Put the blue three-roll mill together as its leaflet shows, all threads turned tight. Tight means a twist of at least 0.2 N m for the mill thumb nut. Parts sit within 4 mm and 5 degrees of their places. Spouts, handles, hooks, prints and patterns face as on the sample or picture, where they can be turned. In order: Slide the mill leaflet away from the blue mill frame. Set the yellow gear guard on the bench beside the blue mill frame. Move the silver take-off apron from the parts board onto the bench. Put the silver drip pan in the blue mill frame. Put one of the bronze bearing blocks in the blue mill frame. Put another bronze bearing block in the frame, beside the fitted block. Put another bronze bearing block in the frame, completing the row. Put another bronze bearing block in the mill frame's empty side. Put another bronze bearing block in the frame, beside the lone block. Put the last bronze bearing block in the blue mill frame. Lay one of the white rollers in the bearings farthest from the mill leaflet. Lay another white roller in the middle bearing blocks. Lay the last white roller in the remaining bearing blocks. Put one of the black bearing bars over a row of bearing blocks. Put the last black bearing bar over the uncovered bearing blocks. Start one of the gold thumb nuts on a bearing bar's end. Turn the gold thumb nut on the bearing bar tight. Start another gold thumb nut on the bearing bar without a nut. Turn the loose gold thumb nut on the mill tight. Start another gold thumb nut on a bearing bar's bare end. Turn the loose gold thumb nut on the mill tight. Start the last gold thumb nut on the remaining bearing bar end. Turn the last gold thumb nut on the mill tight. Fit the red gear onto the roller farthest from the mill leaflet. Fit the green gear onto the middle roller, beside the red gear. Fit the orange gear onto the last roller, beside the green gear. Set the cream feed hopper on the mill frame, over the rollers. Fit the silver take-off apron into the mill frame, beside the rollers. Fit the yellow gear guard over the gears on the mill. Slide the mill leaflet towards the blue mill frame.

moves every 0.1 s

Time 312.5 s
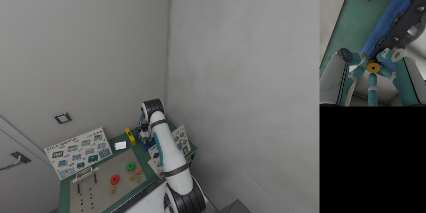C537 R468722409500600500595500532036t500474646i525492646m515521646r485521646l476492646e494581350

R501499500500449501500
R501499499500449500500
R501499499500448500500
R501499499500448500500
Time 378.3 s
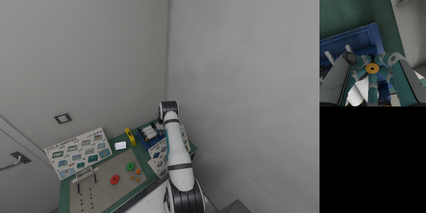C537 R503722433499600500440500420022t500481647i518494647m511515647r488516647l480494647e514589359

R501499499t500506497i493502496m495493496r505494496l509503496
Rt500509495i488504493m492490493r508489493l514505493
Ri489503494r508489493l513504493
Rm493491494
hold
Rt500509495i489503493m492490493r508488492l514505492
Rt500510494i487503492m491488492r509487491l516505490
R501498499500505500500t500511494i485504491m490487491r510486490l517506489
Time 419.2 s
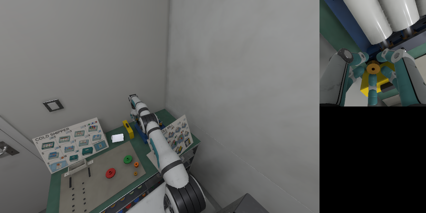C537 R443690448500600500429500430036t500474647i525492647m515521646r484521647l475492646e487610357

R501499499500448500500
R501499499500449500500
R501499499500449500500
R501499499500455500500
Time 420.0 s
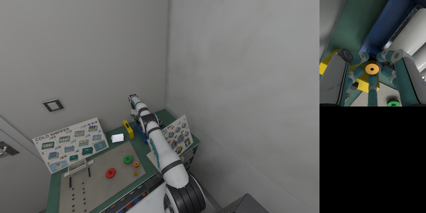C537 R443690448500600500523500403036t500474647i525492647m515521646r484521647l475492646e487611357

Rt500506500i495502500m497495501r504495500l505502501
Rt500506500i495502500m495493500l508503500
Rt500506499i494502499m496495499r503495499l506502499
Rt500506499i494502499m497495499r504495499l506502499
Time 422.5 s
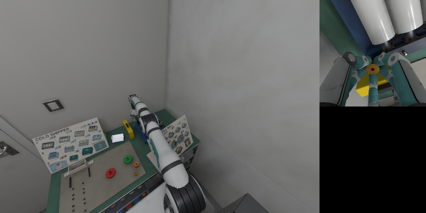C537 R443690448500600500422500438020t500482646i516495645m511514646r490515646l483495646e487611357

R501497499500552500500r507485491
R501497499500552500500
R501497499501552500500
R502497499501552500500
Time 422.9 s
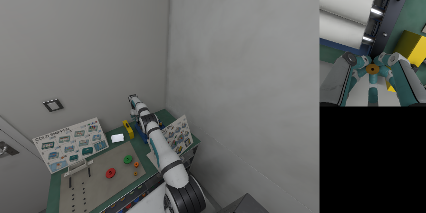C537 R442691448500600500401500513020t500482646i516495645m511514646r490515646l483494646e487610357

R502497500500551500500
R502497500500551500500
R502497499501552500500i487506492m486486489r507485491
R502497499501552500500
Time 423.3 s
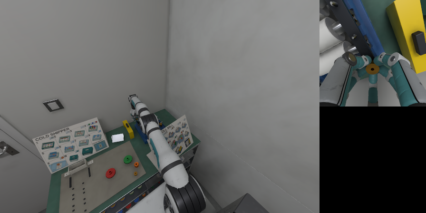C537 R442691448501600500439500579020t500482646i516495645m511514646r490515646l483494646e487611357

R502497499500552501500
R502497500500552501500
R503497499500552500500
R503497499501552500500
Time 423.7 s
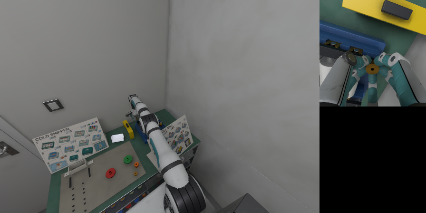C537 R442691448500600500514500599020t500482646i516495645m510515646r489515646l483494646e487611357

R503497499501552500500
R503497499500552500500
R503497499500551500500
R502497499500551500500
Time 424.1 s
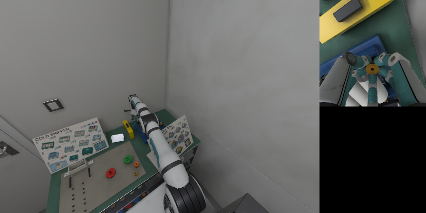C537 R442691448500600500581500559020t500482646i516495645m510515646r489515646l483494646e487610357

R502497498500552500500t500513493i487504492m488485489l516508490
R503497498500552500500
R502497498500552500500
R502497498500552500500
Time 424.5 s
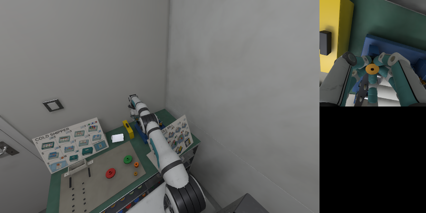C537 R443691448500600500599500483020t500482646i516495645m511514646r489515646l483494646e487611357

R502497498500552500500
R502497498500551500500t500512493i488505493m488486489
R502497498500538500500t500506497i494502497m494493496r504493496l508503496
R502497498500517500500t500499500i500500501m500500501r500499500l501500500
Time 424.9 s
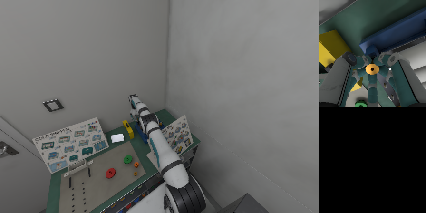C537 R443691448500600500564500423020t500482646i516495645m511514646r489515646l482494646e487611357

Ri501500500m500501500r500501500l499500500
hold
R501498498t500500499i501500499m500501499r500500499l500500499
Rt500499499i501500499m501501499r499501499l499500499
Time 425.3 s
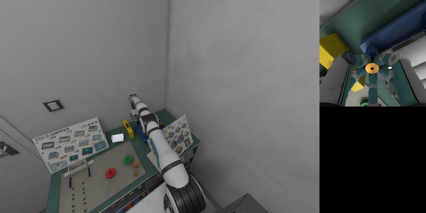C537 R443690448500600500561500421024t500480646i518494645m512516647r489517646l480494647e487611357

Rt500495499i505498499m504505499r496504499l495499499
Rt500494500i506498501m504505500r496505500l494498500
Rr497504501l496498501
Rt500498501
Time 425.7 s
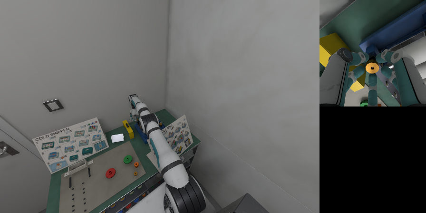C537 R442690448500600500562500421036t500474646i523492646m515521646r485521646l475492647e487611357

Ri502499501
R501498499
R501498499501487500500l500500499
R501499499501465500500i501500500
R501498498500452500500
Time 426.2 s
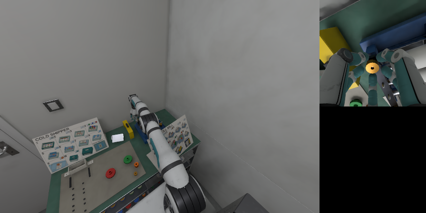C537 R442690448500600500579500439036t500474647i524492647m515521646r485521646l476492646e487610357

R502499498500449500500
R502499499500449500500
R501499499500449500500
R501499499500448500500
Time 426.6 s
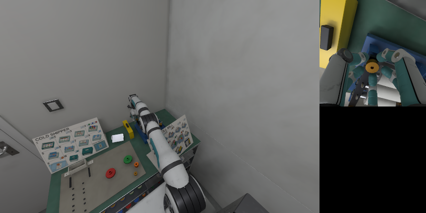C537 R443690448500600500599500513036t500474647i525492646m515521646r485521646l475492646e487610357

R501499498500448500500
R501499498500448500500
R501498499500448500500
R501499499500449500500
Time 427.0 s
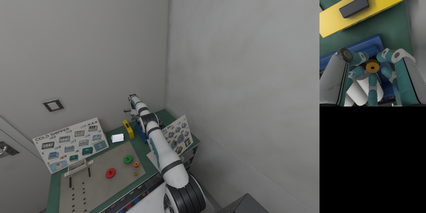C537 R442690448500600500559500580036t500474647i525492646m515521646r485521646l475492646e487610357

R502499498500449500500
R502499498500448500500
R501498499500448500500
R501499499500449500500
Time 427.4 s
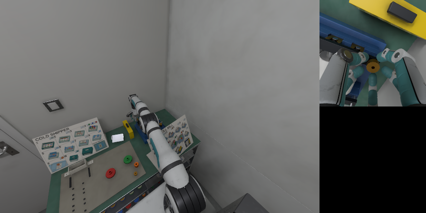C537 R442690448500600500484500599036t500474647i525492646m515521646r485521646l475492646e487610357

R501499499500449500500
R502499498500448500500
R502499498500448500500
R501499499500448500500
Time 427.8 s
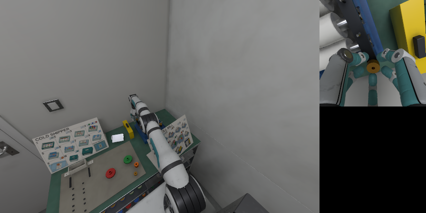C537 R443690448500600500419500558036t500474647i525492646m515521646r485521646l475492646e487610357

R501499499500448500500
R501499498500449500500
R501498498500449500500
R501499499500448500500
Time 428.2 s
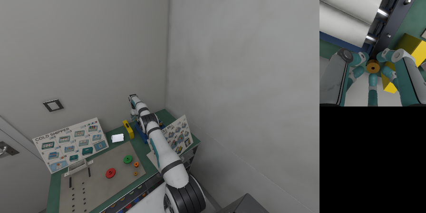C537 R442690448500600500402500483036t500474647i525492646m515521646r485521646l475492646e487611357

R501499499501448500500
R501499499501448500500
R501498498500448500500
R501499498500449500500
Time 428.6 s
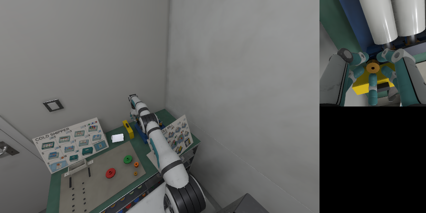C537 R442690448500600500444500417036t500474647i525492646m515521646r485521646l475492646e487611357

R502499499500449500500
R502500499500448500500
R501500499500455500500
R501499498500475500500
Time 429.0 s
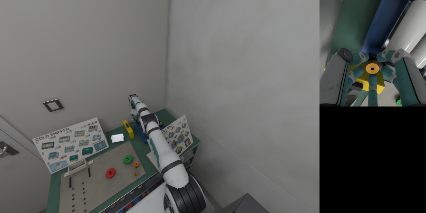C537 R442690448500600500516500401036t500474647i525492646m515521646r485521646l475492646e487611357

R501499498
hold
R501499499500500500500t500503500i498501500m499499500r501498500l501501500
Rt500507500i495502500m497496500r503495500l505502500
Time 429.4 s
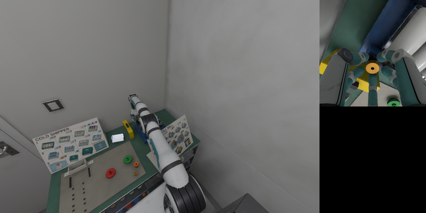C537 R442690448500600500522500403036t500474647i525492646m515521646r485521647l475492646e487611357

Rt500506500i492503500m495493500r505493500l508503500
Rt500506500i495501500m497496500r503496500l509503500
Rt500505500i495501500m497496500r503496500l504502500
Rt500502499i498500499m499499499r501498499l501501499
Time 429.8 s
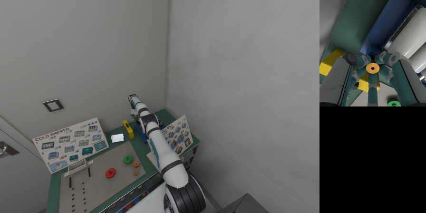C537 R442690448500600500522500403022t500482647i519494647m512516647r488516647l481494647e487611357

Rt500505496i491503495m495493495r505492495l508503495
Rt500508494i487504492m492489492r508488492l513504492
Ri488504493m493490494r508489493
Rm493492495r508490494l512503494
Rt500507497
hold
Ri489503494
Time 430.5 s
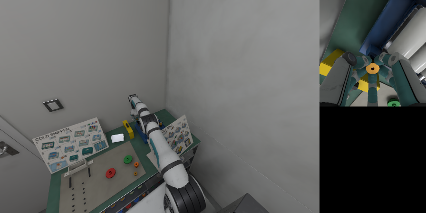C537 R442690448500600500522500403020t500483646i517495646m511514645r489515646l482494646e487611357

R502498499501506500500
R502498499501526500500
R502498498500544500500t500508496i487504493m492490494r509489492l514503493
R502498499500551500500t500510495i485505492m491489493r510487491l516504492
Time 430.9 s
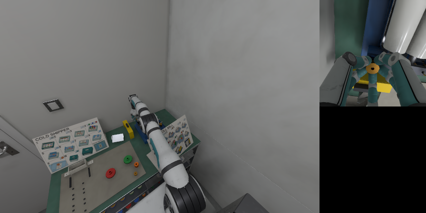C537 R443690448500600500476500403019t500483646i517494646m511514646r489515646l482494646e487611357

R502498499500552500500t500511494i484505491m490488491r511486490l517504490
R502498499500551500500
R502498499500551500500
R501498499501552500500
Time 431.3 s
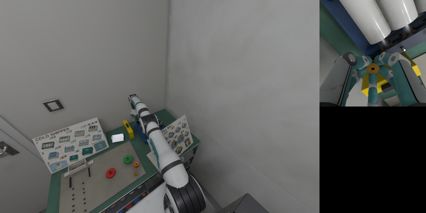C537 R443690448500600500414500449019t500483646i517495646m511514646r490515646l483495646e487612357

R501498499501552500500
R502498499500552500500
R502498499500552501500
R502498499501552500500
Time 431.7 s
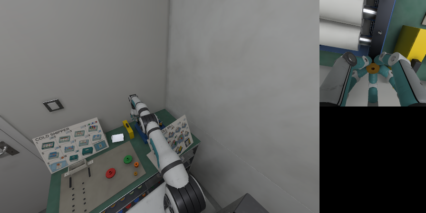C537 R443690448500600500403500526019t500483646i517494646m511514645r490515646l483495646e487611357

R502498499501552500500
R501498499500552500500i483505490m488488491r509485490l516503491
R502498499500552500500
R502498499500551500500
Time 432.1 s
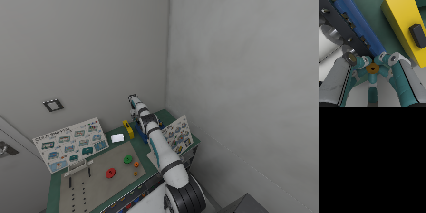C537 R443690448500600500451500587019t500483646i517494646m511514645r490514646l483494646e487611357

R502498499501551500500
R502498499501552500500
R502498499500552501500
R502498499500552501500
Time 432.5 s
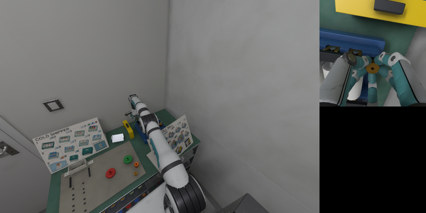C537 R442690448500600500528500596019t500483646i517494646m511514645r489514646l483494646e487611357

R502498499500552500500
R502498499500552500500m489489492
R502498499501552500500
R502498499501551500500
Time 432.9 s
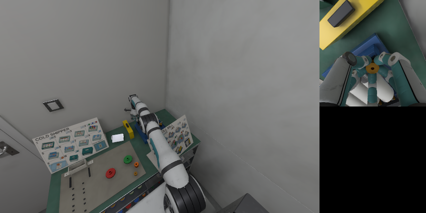C537 R443690448500600500588500547019t500482646i517494646m510514645r489514646l483494646e487610357

R502498499500551500500
R502498499500552500500
R502498499500552500500
R502498499500552500500
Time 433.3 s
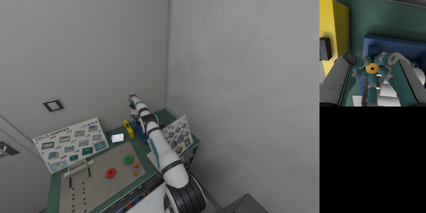C537 R443691448500600500595500470019t500483646i517494646m510514645r489514646l482494646e487611357

R502498499500552500500
R502498499501550500500t500510495i485503492m491491493r510489492l515503492
R501498499501534500500t500504498i494501497m496496497r504495497l506501497
R501498499500513500500t500499500i501500500m501500500r500499500l501500500
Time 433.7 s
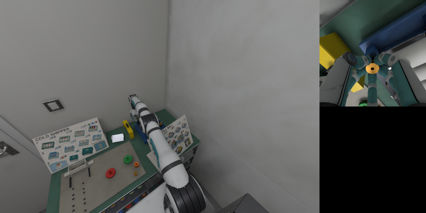C537 R442690448500600500562500421020t500482646i517494646m510514646r488514646l482494646e487611357

Rr499500500l499500500
Rt500499500i501500500m500500499
Rm500500499r500500499l500499499
Rt500498500i502499500m501502500r499501499l499499499
Rt500494500i505498500m503505500r497505499l495498499
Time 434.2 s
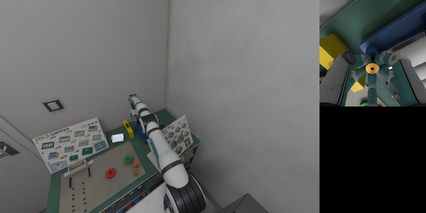C537 R442690448500600500561500421025t500480646i519494646m512516646r487516646l480493646e487612357

Ri505498500m504505501r497506500l494498500
Ri504499500r498504500l496499500
Rl498500501
Rt500499500i502500500
R502498498500499500500
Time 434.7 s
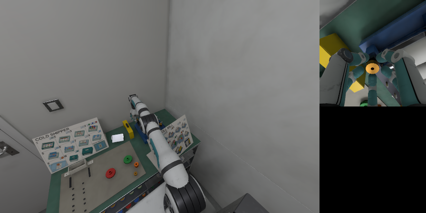C537 R442690448500600500562500421035t500475646i524492646m515520646r484521646l475492646e487612357

R502498498500483500500
R501498498500462500500
R501499498500451500500
R501499499500449500500
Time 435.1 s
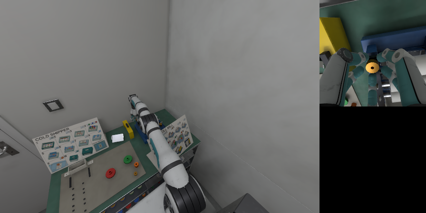C537 R442690448500600500591500459035t500474646i525492646m515520646r484521646l475492647e487611357

R501499499500448500500
R501499498500448500500
R501498498500448500500
R502498499500448500500
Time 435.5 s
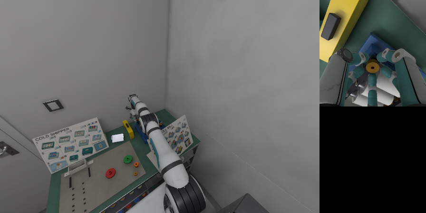C537 R442690448500600500593499537035t500474646i525492646m515520646r484521646l475492647e487610357

R502499499500449500500
R501499499500449500500
R501499499499448500500
R501499498499448500500
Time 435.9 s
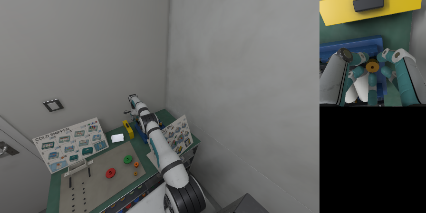C537 R442690448500600500539500592035t500474646i525492646m515520646r484521646l475492647e487611357

R502500498500449500500
R501498499500449500500
R501499498500448500500
R501500498500448500500
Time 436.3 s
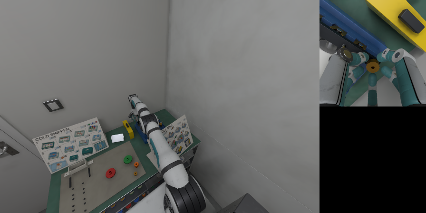C537 R442690448500600500462500592035t500474646i525492646m515520646r484521646l475492647e487611357

R502498499500448500500
R502499499500448500500
R501499498500449500500
R501499498500449500500
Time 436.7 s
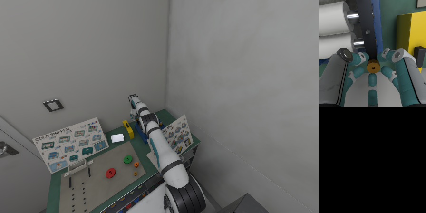C537 R443690448500600500407500537035t500474646i525492646m515520646r484521646l475492647e487610357

R501498499500448500500
R501499499500448500500
R501499499500448500500
R501499498500448500500
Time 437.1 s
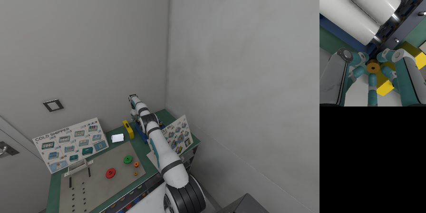C537 R442690448500600500409500459035t500474646i525492646m515520646r484521646l475492647e487611357

R501499498500449500500
R501499499500449500500
R502499499500448500500
R502499499500448500500
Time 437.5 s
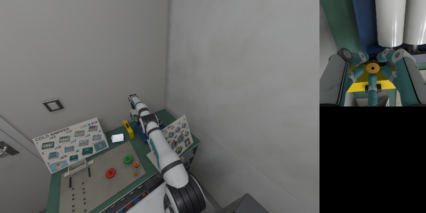C537 R443690448500600500465500406035t500474646i525492646m515520646r484521646l475492647e487611357

R501499499500449500500
R501500498500459500500
R501499498500479500500
hold
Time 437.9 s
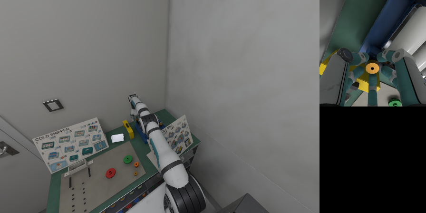C537 R443690448500600500522500402035t500474646i525492646m515520646r484521646l475492647e487611357

R501499499
Rt500502500i498500500m498498500r501499500l503501500
Rt500506500i495501500m496495500r504496500l506502500
Rt500509500i492503500m494493500r505493500l509503500
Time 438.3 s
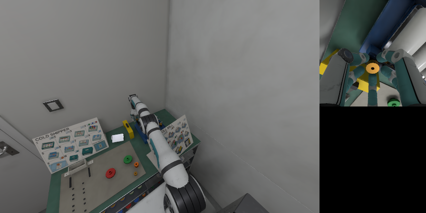C537 R442690448500600500522500402032t500476646i523492646m514519647r485520646l477493647e487612357

Rt500504500i491503500m497496500r506493500l505502500
Rt500504500i496501500m497496500r503497500l505502500
Rt500501499i500500499m499498499r501499499l502500499
Rt500506497i495502496m495493496r504494496l508502496
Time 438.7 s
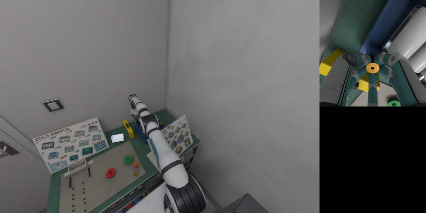C537 R442690448500600500522500402023t500481647i518494646m511515647r488516647l482494647e487612357

Rt500510495i487504493m491488492r508488492l514505492
Rt500513493i484505491m489484489r511485490l518506489
Rm489485489
hold
Ri486505492r509486491
Rm490485490
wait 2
R502498499501521500500
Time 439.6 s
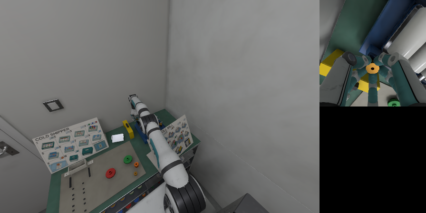C537 R442690448500600500522500402020t500482646i516495645m510514646r489515646l483494646e487612357

R502498499501543500500
R501498499500551501500i487506492r508485490
R501498499500552501500
R501498499500552500500
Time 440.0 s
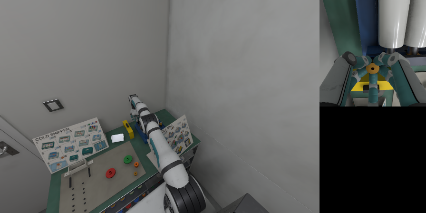C537 R442690448500600500452500412020t500482646i516494645m511514646r490515646l483495646e487611357

R501498499500551500500
R501498499500551500500
R502498499500552500500
R502498499501552500500i487507492r507484491l517504490
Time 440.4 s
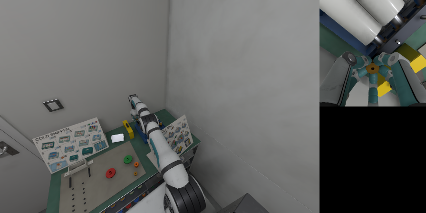C537 R442691448500600500404500473020t500482646i516494645m511514646r490515646l483495646e487611357

R502498499501552500500
R502498499500552500500
R502498499500552500500
R502498499500552500500
